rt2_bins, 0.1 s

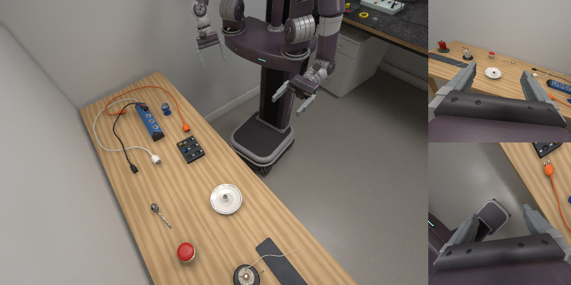R 331 -75 1066, 15 37 -92, 80 -59 -11, 94. L 401 360 1096, 99 -6 -16, -5 -100 5, 94. Base. Camera 966 636 1719, -36 -48 -80, -68 72 -12

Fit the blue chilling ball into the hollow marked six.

0 128 128 128 128 128 128 0 128 128 128 128 128 128 0 139 146 129
